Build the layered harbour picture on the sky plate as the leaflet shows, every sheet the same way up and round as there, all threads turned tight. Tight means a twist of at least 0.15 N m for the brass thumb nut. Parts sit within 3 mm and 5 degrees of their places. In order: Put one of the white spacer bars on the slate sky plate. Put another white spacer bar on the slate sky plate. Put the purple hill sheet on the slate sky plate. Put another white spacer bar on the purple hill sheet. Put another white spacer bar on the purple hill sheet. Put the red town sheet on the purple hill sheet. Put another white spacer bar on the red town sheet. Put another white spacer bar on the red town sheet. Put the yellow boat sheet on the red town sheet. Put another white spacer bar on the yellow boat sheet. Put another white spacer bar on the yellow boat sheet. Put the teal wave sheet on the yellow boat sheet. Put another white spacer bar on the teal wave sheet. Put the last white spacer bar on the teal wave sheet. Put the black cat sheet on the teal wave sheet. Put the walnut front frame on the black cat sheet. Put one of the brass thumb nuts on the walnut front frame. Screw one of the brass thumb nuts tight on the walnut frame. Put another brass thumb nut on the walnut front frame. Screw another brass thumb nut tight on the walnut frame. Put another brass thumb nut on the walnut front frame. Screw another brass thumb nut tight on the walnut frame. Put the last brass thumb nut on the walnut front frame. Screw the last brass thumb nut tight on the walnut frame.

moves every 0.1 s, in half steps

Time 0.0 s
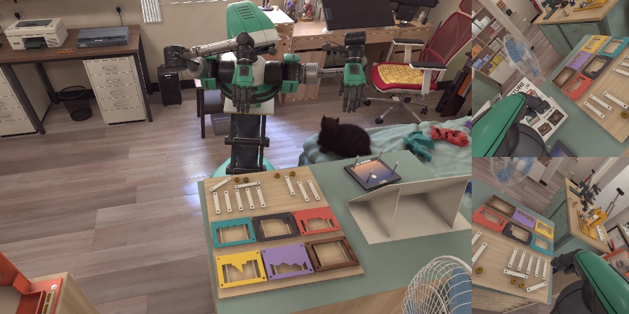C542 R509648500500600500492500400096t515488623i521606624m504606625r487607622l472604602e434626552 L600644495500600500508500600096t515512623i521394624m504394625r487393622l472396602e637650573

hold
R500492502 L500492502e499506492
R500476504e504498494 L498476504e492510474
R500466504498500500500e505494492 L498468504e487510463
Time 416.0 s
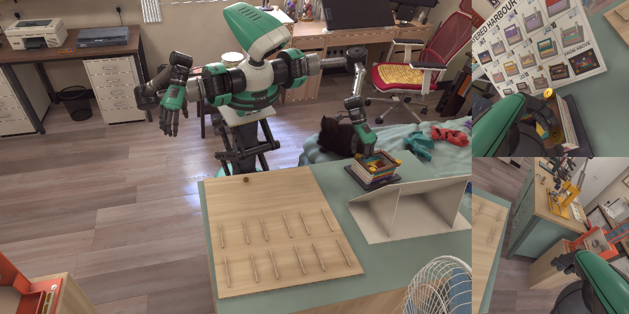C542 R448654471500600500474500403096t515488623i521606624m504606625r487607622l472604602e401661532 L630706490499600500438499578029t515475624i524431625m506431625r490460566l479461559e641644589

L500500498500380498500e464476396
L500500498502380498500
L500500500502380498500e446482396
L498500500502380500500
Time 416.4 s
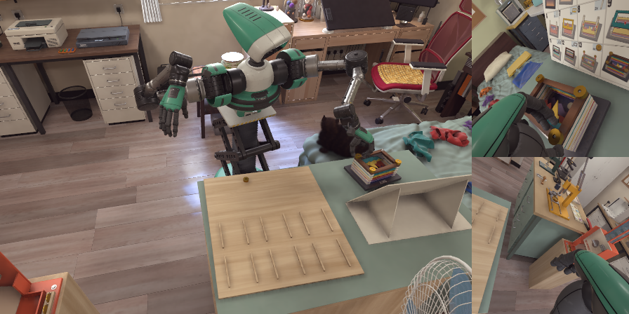C542 R448654471500600500474500403096t515488623i521606624m504606625r487607622l472604602e401661532 L630706489499600499400499505029t515475624i524431625m506431625r490460566l479461559e634640569

L498500500502380500500e443508408
L496506502504384502500e442512418
L498508500504390502500e443512430
L498502500502420500500e459510453
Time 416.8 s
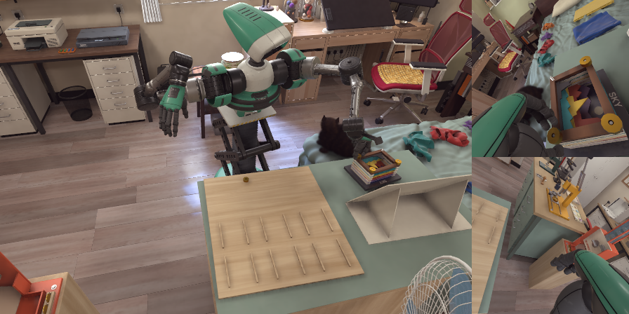C542 R448654471500600500474500403096t515488623i521606624m504606625r487607622l472604602e401661532 L630707489500600499429499429029t515475624i524431625m506431625r490460566l479461559e622641553

L498504502502462500500
L500498502500492500500
hold
hold
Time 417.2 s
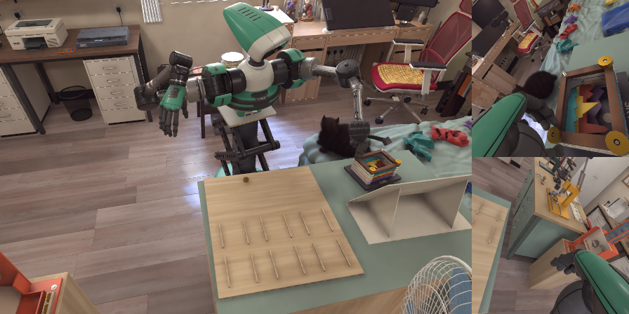C542 R448654471500600500474500403096t515488623i521606624m504606625r487607622l472604602e401661532 L630707489500600500442500419029t515475624i524431625m506431625r490460566l479461559e620643550

Lt500495500i500505500m500505500
L500500498500500500500t500489500i500511500m500511500
Lt500499500i499500500m501500500
Lt500496499i499501499m500501499r500500499l500499499
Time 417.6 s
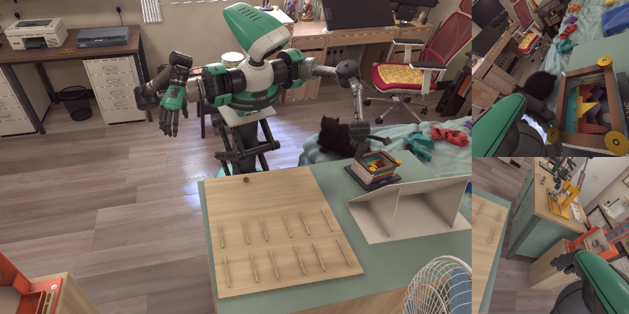C542 R448654471500600500474500403096t515488623i521606624m504606625r487607622l472604602e401661532 L630707489500600500442500419019t515470625i524437626m506436626r490460566l479461559e620643550

L500500500500518500500t501491497i499502498m500503497r500500497l501500497
L500500502500548500500t501489497i499505499m500505498
L500498502500576500500t501492498r500500497l501500497e527466540
L502498502500596500500t500493498r500500497l501500497
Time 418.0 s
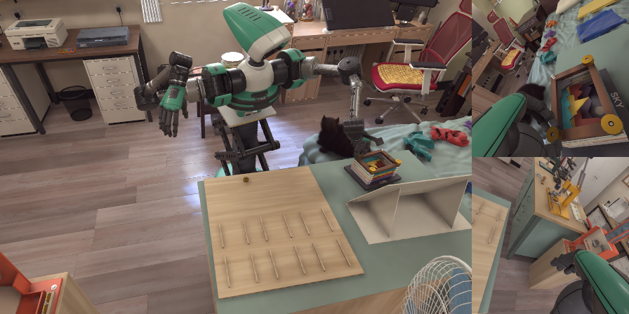C542 R448654471500600500474500403096t515488623i521606624m504606625r487607622l472604602e401661532 L629707489500600500420500440017t516468624i523436625m506435624r490460563l479461556e623639554

L502498502500604500500t500491498i499504499m500505499
L502500502500604500500t500490497r500500497l500500498
L502500502500598500500t500489497i500505499m500505499r500499497l500500498e542490575
L502500502500594498500l500499498
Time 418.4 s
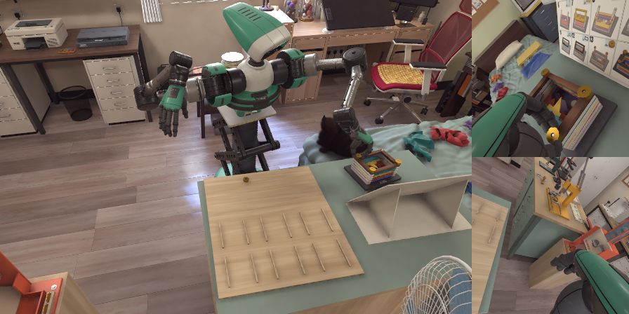C542 R448654471500600500474500403096t515488623i521606624m504606625r487607622l472604602e401661532 L629707489500600500400500501017t516469624i523437625m506436625r490460560l479461554e632636569

L502500502500588498500
L502502502500584500500i499504499r500499498l500499499
L502502502500562502500e528530558
L502500502500530500500
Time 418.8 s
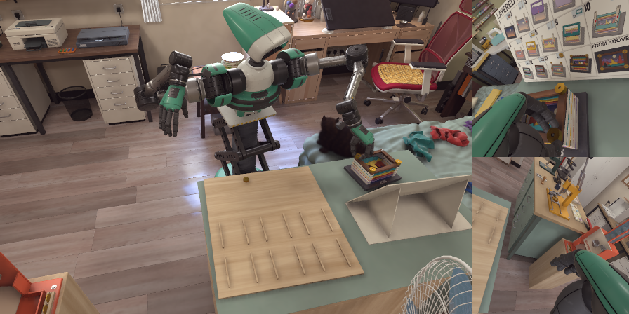C542 R448654471500600500474500403096t515488623i521606624m504606625r487607622l472604602e401661532 L629707489500600500422500563017t516469624i524437625m506436625r490459557l479460552e639639583

Lt499489497r499499499l500499499
hold
Lt498493498i500503499m500503499r500499499
Lr500499499l500499500
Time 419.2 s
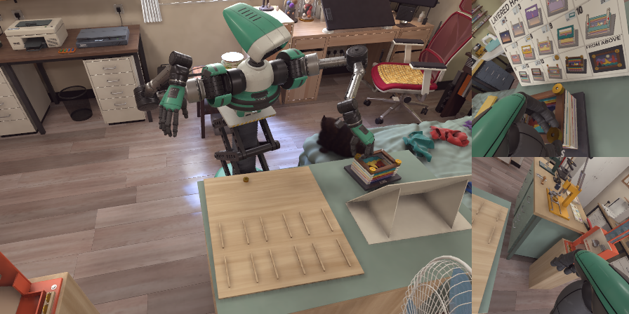C542 R448654471500600500474500403096t515488623i521606624m504606625r487607622l472604602e401662532 L629707489501600500424501565017t516469624i524437625m506436625r490458556l478459551e639640584

hold
L502502500500520502500t498487496i499505498m500506498r500499500
L502502500500550502500t499479493i498509497m499509496
L502502502500574500500t501476491i498510497m499511495
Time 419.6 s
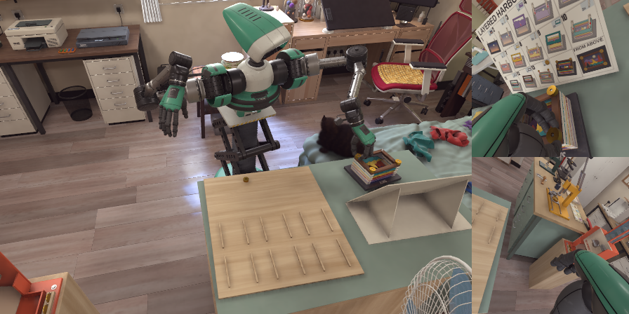C542 R447654471500600500474500403096t515488623i521606624m504606625r487607622l472604602e401662532 L629707489500600500440500580016t515468624i524438625m506437625r490457556l478458551e641642588

L504502502500588500500t501475491i498510497e512518551
L504502500500590500500i498511497m500512496
L504500500500586500500
L504502500500574502500i498512496
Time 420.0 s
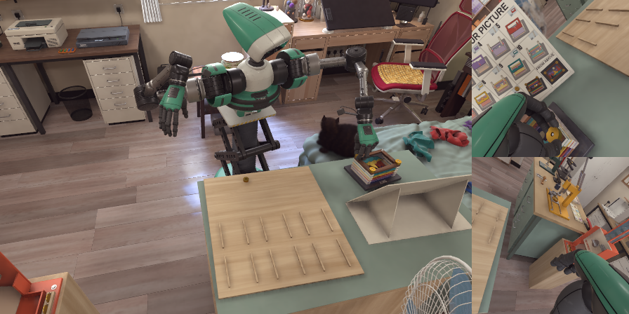C542 R447654471500600500474500403096t515488623i521606624m504606625r487607622l472604602e401661532 L630707490501600500498500600015t515467624i524437625m505437625r490457556l478458551e643646596

L502502500500560502500
L502500500498552502500
L502502498498548500500
L502502498500548500500
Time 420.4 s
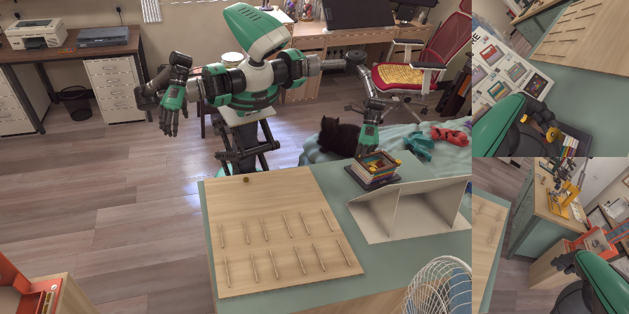C542 R448654471500600500474500403096t515488623i521606624m504606625r487607622l472604602e401661532 L630707489500600500534500594015t516468624i524438625m506437625r490457556l478458551e643649595

L502500498500548500500
L502500498500548502500e496504474
L502500498500548502500
L500500498500548500500
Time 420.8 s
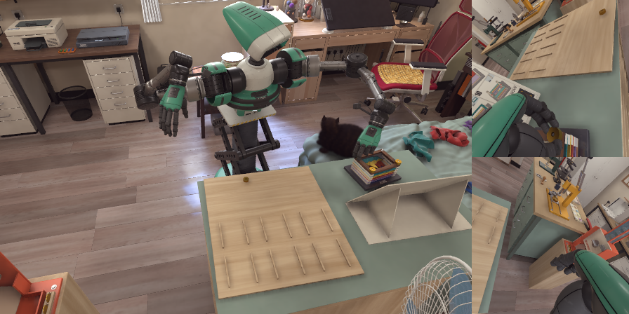C542 R448654471500600500474500403096t515488623i521606624m504606625r487607622l472604602e401661533 L630707489500600500560500580015t516468624i524438625m506438625r490457556l478458551e643650590

L500502498500548500500
L500500498500548500500t498476490m500511495
L500500498500548500500
L500500498500548500500
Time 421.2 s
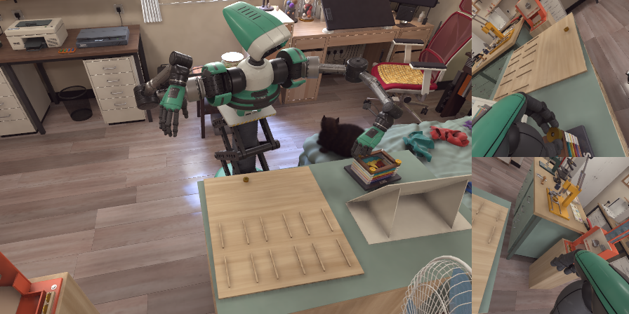C542 R448654471500600500474500403096t515488623i521606624m504606625r487607622l472604602e401661533 L630707489500600499585500552015t517467624i524437625m505438625r490457556l478458551e641653582

L500500498502548500500e482498449
L500500498502540500500
L500500498500528500500
L498500498500520500500t495476490
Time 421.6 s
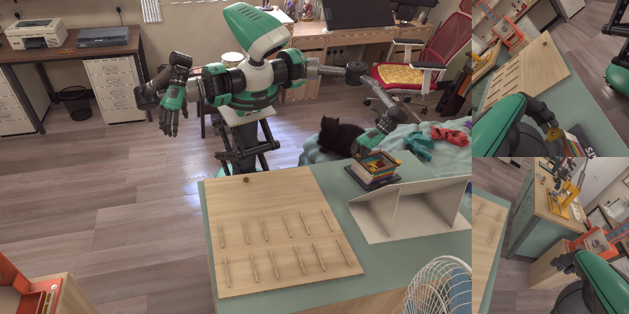C542 R448654471500600500474500403096t515488623i521606624m504606625r487607622l472604602e401661532 L630707489500600500596501529015t519467624i523437625m505438625r490457556l478458551e638653574

L498500498500516500500
L498500498500516500500
L500500498500516500500
L498500498500512500500t493477490
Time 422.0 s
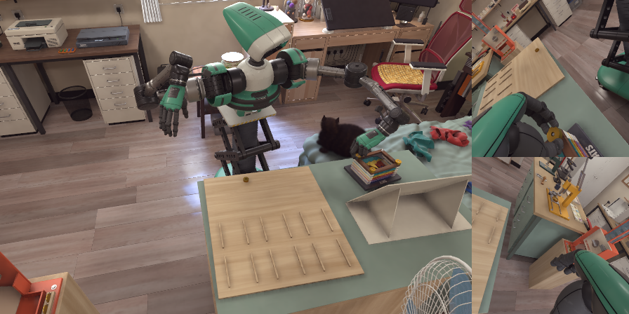C542 R448654471500600500474500403096t515488623i521606624m504606625r487607622l472604602e401661532 L630707489499600500598501519015t518467624i523437625m505438625r490457556l478458551e637654570

hold
hold
L500500498500518500500
L500500498500536498500
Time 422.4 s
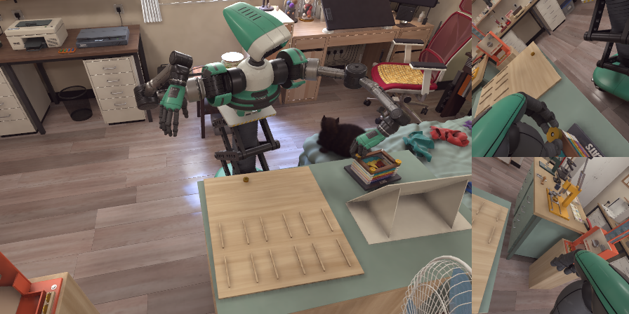C542 R448654471500600500474500403096t515488623i521606624m504606625r487607622l472604602e401661532 L630707489499600500600501510015t517467624i523437625m505438625r490457556l478458551e636654568

L498500498500544498500
L498500498502546500500t493477490
L498500496502546500500
L498500496500544500500
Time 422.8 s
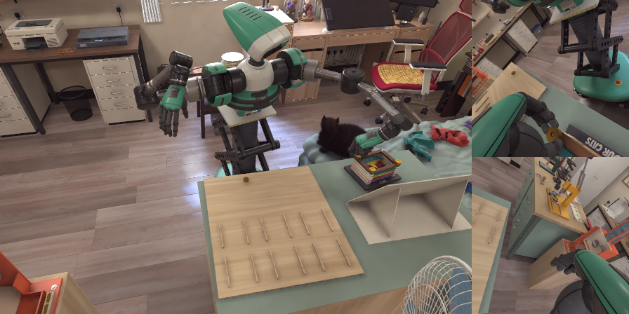C542 R448654471500600500474500403096t515488623i521606624m504606625r487607622l472604602e401661532 L630707489499600500598501482015t517467624i523438625m505437625r490457556l478458551e630655559

L498500496500528498500
L498500498500512498500
Lt491477491m501511495
hold
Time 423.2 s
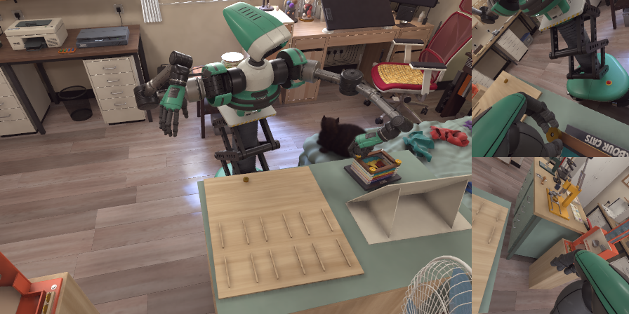C542 R448654471500600500474500403096t515488623i521606624m504606625r487607622l472604602e401661532 L630707489500600500595500470015t517468624i523438625m506437625r490457556l478458551e628655555

Lt496483494i499509497m500508496
L498498496t498494498i500503499m499503499
Lt500500499i500499500m499500500
Lt499501500i500499500m500499500
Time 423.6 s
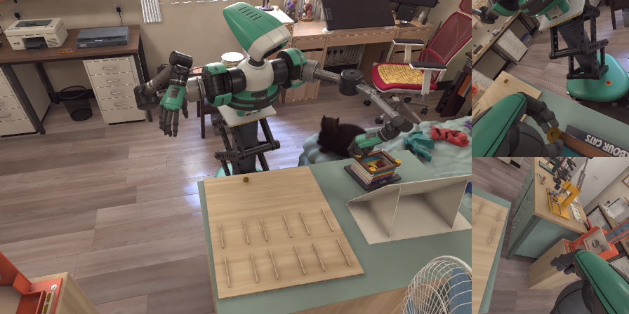C542 R448654471500600500474500403096t515488623i521606624m504606625r487607622l472604602e401661532 L630707489500600500595500470018t518469624i524436625m505436625r490457556l478458551e627655555

Lt499501500i500498500m500498500
Lt499502500i500498500m500497500
Lt499503500i499496500m500496500
hold
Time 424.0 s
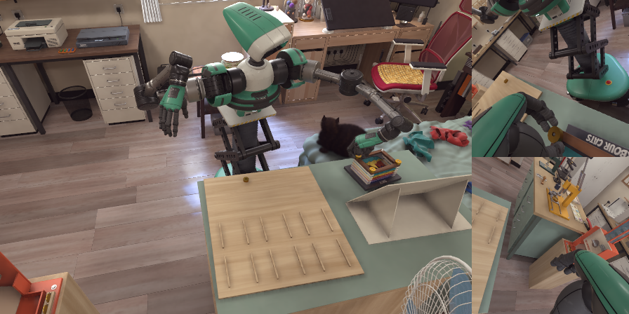C542 R448654471500600500474500403096t515488623i521606624m504606625r487607622l472604602e401661532 L630707489500600500595500469024t517472624i523433625m506433625r490457556l478458551e627655555

Li500499500m500499500
Lt499502500i501500500m500499500r500502503l501502502
Lt498502500i501500500r500503504l500501503
Li500499500m501499500r500502506l501502505
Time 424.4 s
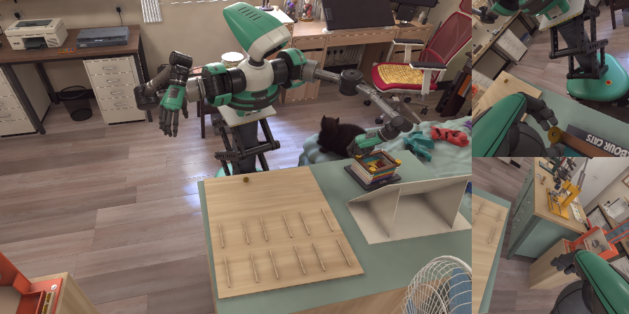C542 R448654471500600500474500403096t515488623i521606624m504606625r487607622l472604602e401661532 L630707489500600500595500469028t516474624i524432625m506431625r490459559l478459553e627655555

L500496502l500501503
L500486502l501502503
L494474500r500500502l501501503e500480500
L468468496500496500500r500500502
